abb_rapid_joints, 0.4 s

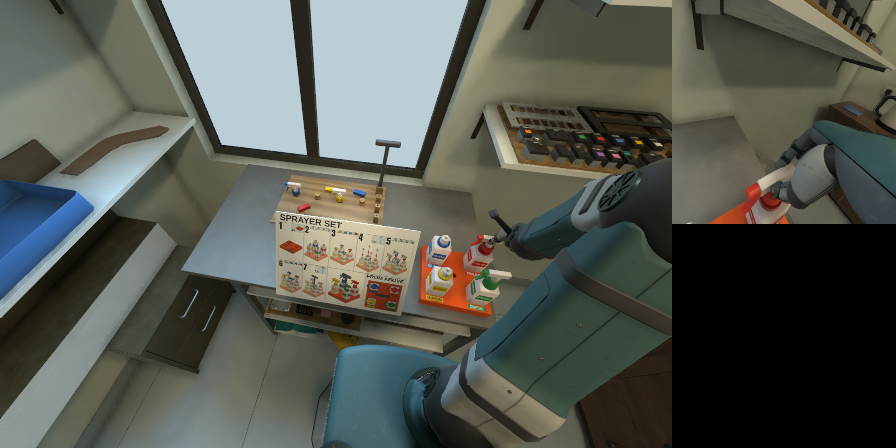R joints 28 20 130 -14 38, 528 -207 200, 36 23 -91, 55 -84 0, 6, tips 9 31 123, 18 60 126, 7 45 63. Torso joints 641. Base. Camera 13 187 825, 60 11 -79, 19 -98 0
MoveAbsJ [27.6,20.2,129.7,-13.6,37.8], vmax, fine, tool0;
g_MoveTo 6.2;
Set_thumb [8.7,31.3,123.2];
Set_index [17.6,60.4,125.9];
Set_middle [6.8,44.7,62.6];
Set_torso [640.8];
Set_base [0.0,0.0,0.0];

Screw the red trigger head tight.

MoveAbsJ [27.2,20.2,125.9,-5.9,24.9], vmax, fine, tool0;
g_MoveTo 20.7;
Set_thumb [11.3,19.8,123.3];
Set_index [15.6,72.6,124.9];
Set_middle [6.8,43.7,67.6];
